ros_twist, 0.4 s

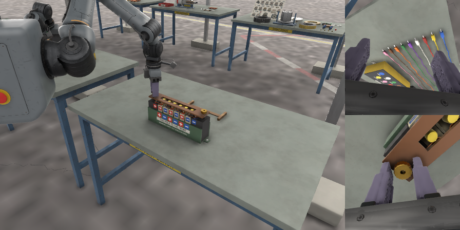R 285 -512 144, 0 0 -100, -100 -7 0, 32. L 674 -11 268, 36 2 -93, -6 100 0, 94. Base. Camera -768 -415 660, 84 -15 -52, -17 -99 1

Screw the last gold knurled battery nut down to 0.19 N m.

right_twist: {linear: {x: 0.000, y: 0.000, z: 0.000}, angular: {x: 0.00, y: 0.00, z: 1.94}}
right_gripper: {position: 0.032}
left_twist: {linear: {x: 0.000, y: 0.000, z: 0.000}, angular: {x: 0.00, y: 0.00, z: 0.00}}
left_gripper: {position: 0.094}
cmd_vel: {linear: {x: 0.000, y: 0.000}, angular: {z: 0.000}}
